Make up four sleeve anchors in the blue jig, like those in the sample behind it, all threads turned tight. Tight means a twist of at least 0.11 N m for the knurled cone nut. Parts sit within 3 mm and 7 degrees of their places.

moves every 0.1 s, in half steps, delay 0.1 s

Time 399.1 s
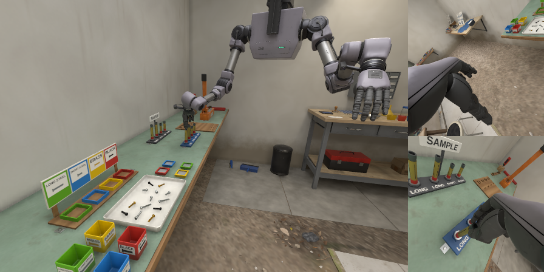C518 R471585560500600500488500599015t515531625i522560626m505561626r488543555l472540551e534519587 L624527402500600500553500585096t515512623i526395624m505394625r484394622l460398603e664506493

R501500503500420500500t500495500i501506500m500506500r500500501l500500501
R504502501500402500500m500505500r500499505l500499504
R504502501500390500500t500497500r500497507l500499504
R501500503500388500500t500500499r500497507l500499505
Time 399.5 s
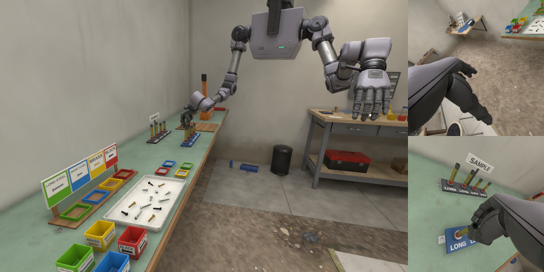C518 R472585560501600500429500570025t515527625i522566626m505566626r488542559l472540553e544523598 L624527402500600500553500585096t515512623i526395624m505394625r484394622l460398603e664506493

R499498504497388501500t500501500r500499505l500499504
R499500502497388501500r500500503l500499504
R499500502498386499500i500500499r500500502l500499502
R499500502498388499500l500499501
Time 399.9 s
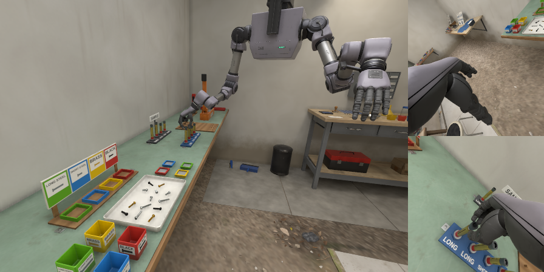C518 R472585561500600501400501494024t515527625i522567626m505567626r489540565l473538559e550523620 L624527402500600500553500585096t515512623i526395624m505394625r484394622l460398603e664506493

R497498501496390499500
R499498502496394499500
R497498501496398499500
R497500501498402499500
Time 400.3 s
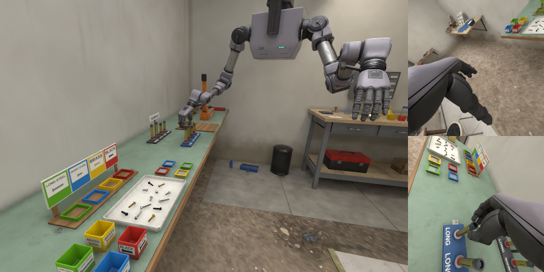C518 R472585561500600501435501424024t515527625i522567625m505567626r489540566l473537559e540516637 L624527402500600500553500585096t515512623i526395624m505394625r484394622l460398603e664506493

R496500501498400499500
R496498499499402497500
R498496499499402496500
R499496497499398496500
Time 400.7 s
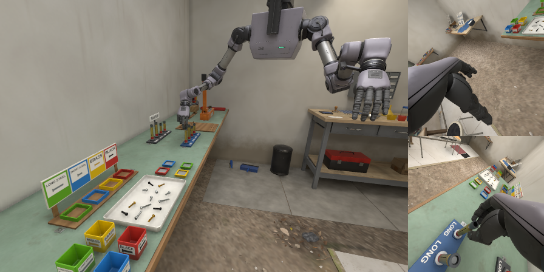C518 R471585561499600501494501400024t515527625i522567625m505567626r489540566l473537559e523508640 L624527402500600500553500585096t515512623i526395624m505394625r484394622l460398603e664506493

R499496497499392497500
R499496496499390497500
R499498496499386496500
R499498496501386496500
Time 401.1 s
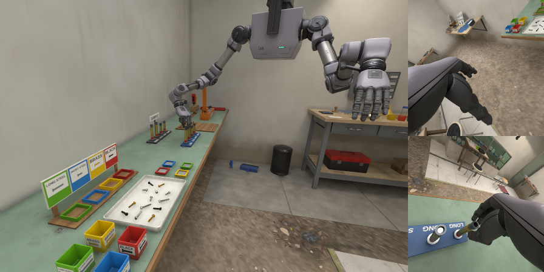C518 R471585561498600500573501432024t515527625i522567625m505567626r489540566l473537559e512508624 L624527402500600500553500585096t515512623i526395624m505394625r484394622l460398603e664506493

R501496496503390499500
R503496499503424497500
R503496499503468497500
hold
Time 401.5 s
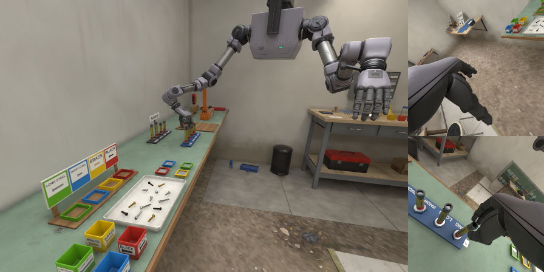C518 R471585560500600499600500490024t515527625i522567625m505567626r489540566l473537559e509508599 L624527402500600500553500585096t515512623i526395624m505394625r484394622l460398603e664506493

hold
Rt500502500m500498500
Rt500505500i500497501m500495500
Rt500506500m500494500
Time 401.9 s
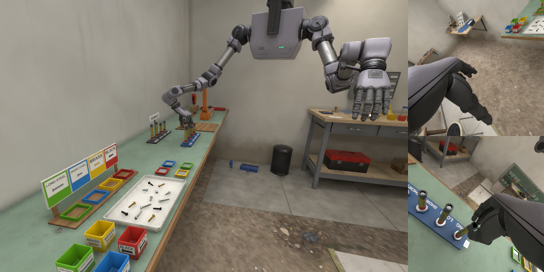C518 R471584561500600500600500491023t515528625i522567625m505566626r489540566l473537559e509508598 L624527402500600500553500585096t515512623i526395624m505394625r484394622l460398603e664506493

Rt500505500i500495500m500495500
Rt500503499i500497499m500498499
Rt500508497i500495498m500496498r500500499l500500499
Rt501513495i499494498m500494497r500500497l500500497
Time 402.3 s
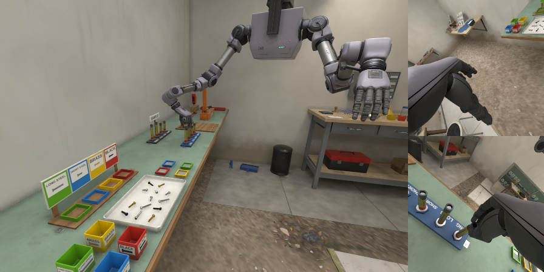C518 R471584561500600500600500491014t515533625i522562625m505561625r489540566l473537559e509508598 L624527402500600500553500585096t515512623i526395624m505394625r484394622l460398603e664506493

R501500498500504500500t501515495i499493498m500493497
R499500496500512500500t502517494i499491497m500491496r500500497l500500498
R499500497500528500500t502518494i499490497r500500497l500500498
R500500500500546500500m500491496l500500498
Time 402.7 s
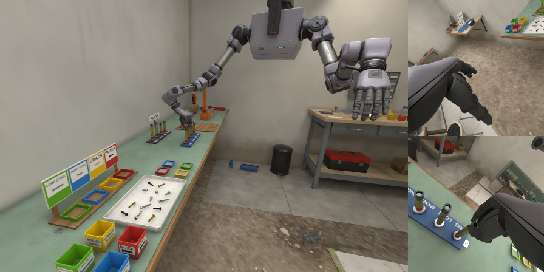C518 R471585560500600500599500484011t515535624i522561625m505560625r489540562l473537556e509508598 L624527402500600500553500585096t515512623i526395624m505394625r484394622l460398603e664506493

R499502504500574500500r500500497l500500498
R499502504499600502500t503517494i499491497l500501498
R498500506499614502500t503515495i499492498m500492497r500501497l500501498
R501502504498614499500t503514495i499493498l500501498
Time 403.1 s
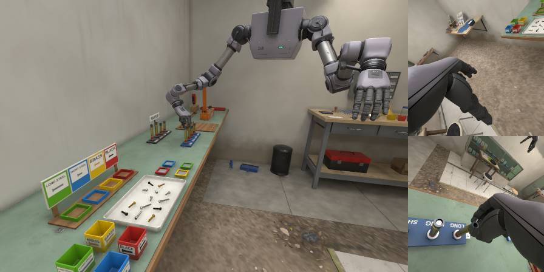C518 R471585560499600501572501431010t514535624i522561625m505560625r489540559l473538553e510508616 L624527402500600500553500585096t515512623i526395624m505394625r484394622l460398603e664506493

R501502503498612499500m500493497r500501498
R503502503497610501500t502513496r500501499l500501499
R503502503497602501500t502512496i499494498m500494497r500501499l500501499
R504502501499602502500r500502499l500501499
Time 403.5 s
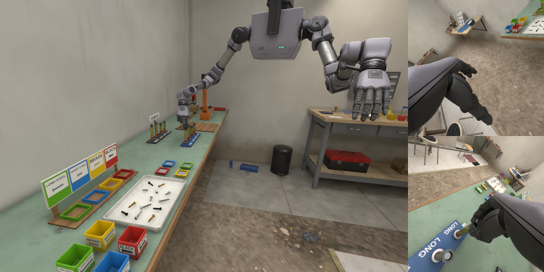C518 R471585561501600501499501400011t515535624i522561625m505560625r488541557l472539552e518507638 L624527402500600500553500585096t515512623i526395624m505394625r484394622l460398603e664506493

R502502501499598502500t502512496m500495498l500501499
R503502499499600502500
R502502501501600503500
R503502499503608503500
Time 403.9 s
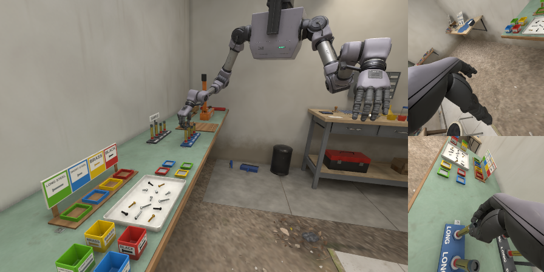C518 R471585561502600500432501427011t515535624i522561625m505560625r488543556l472540551e535513640 L624527402500600500553500585096t515512623i526395624m505394625r484394622l460398603e664506493

R503502499503612503500
R503502499501614503500
R503502499501618503500
R503500499504618501500
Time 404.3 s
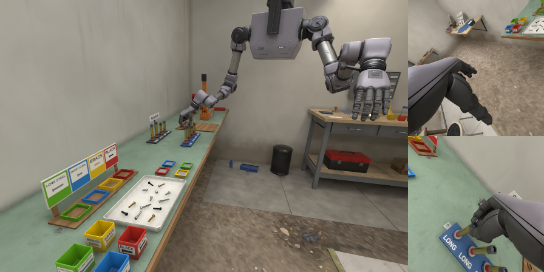C518 R472585561501600499400501501011t515535624i522561625m505560625r488543556l472540551e549521625 L624527402500600500553500585096t515512623i526395624m505394625r484394622l460398603e664506493

R503500499504618501500
R501500498504618501500
R501500496503616499500
R501500496503614499500
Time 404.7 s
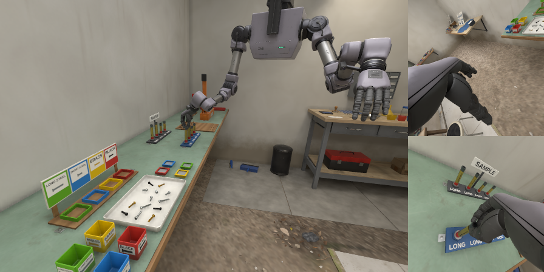C518 R472585561500600499436501577011t515535624i522561625m505560625r488543556l472540551e546523602 L624527402500600500553500585096t515512623i526395624m505394625r484394622l460398603e664506493

R501500498503610497500
R501500498503576497500
hold
R504500501503506499500
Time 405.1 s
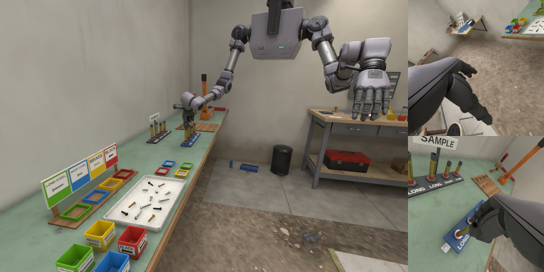C518 R471585560500600499495501600011t515535624i522561625m505560625r488543556l472540551e534519587 L624527402500600500553500585096t515512623i526395624m505394625r484394622l460398603e664506493

hold
R500500500
Rt502510497i500495498m500495498
R497500501500496500500t501504499i500498499m500498499
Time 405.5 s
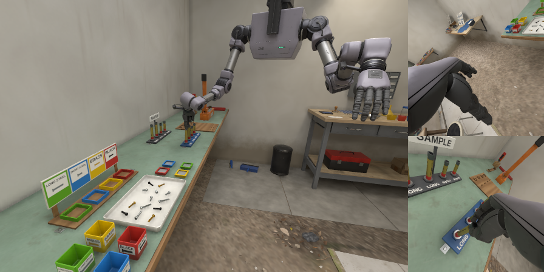C518 R472585560500600500496500600011t515535624i522561625m505560625r488543556l472540551e533518586 L624527402500600500553500585096t515512623i526395624m505394625r484394622l460398603e664506493

R496500501500494500500t500499500i500501500m500501500
R497500501500488500500
R500500500500478500500i500501500m500501500
R502500501500458500500t500499500i500501500m500501500
